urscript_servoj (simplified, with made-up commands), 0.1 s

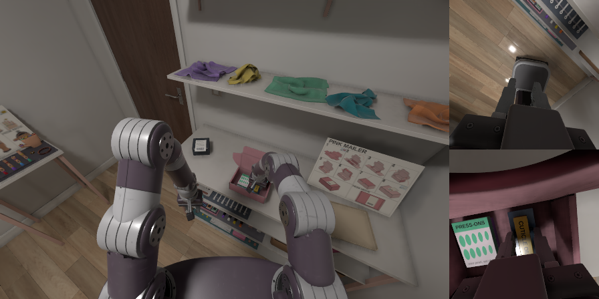R joints -2 52 38 58 -21 21 49, 562 -204 33, 20 -12 -97, -48 -88 1, 34. L joints -11 35 -3 136 -1 10 13, 362 129 168, 4 0 -100, 0 -100 0, 30. Torso joints 778. Base. Camera 25 -1 858, 72 -1 -70, -1 -100 0
right: servoj([-0.0272, 0.9076, 0.6669, 1.0204, -0.3717, 0.3637, 0.8581])
right: rq_move(162)
left: servoj([-0.1998, 0.6085, -0.0558, 2.3677, -0.0222, 0.1807, 0.2205])
left: rq_move(173)
set_torso([0.778])
set_base([0.000, 0.000, 0.0000])

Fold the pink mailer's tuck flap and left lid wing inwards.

right: servoj([-0.0269, 0.8799, 0.6677, 1.0396, -0.3648, 0.3705, 0.8503])
set_base([0.000, 0.000, 0.0004])
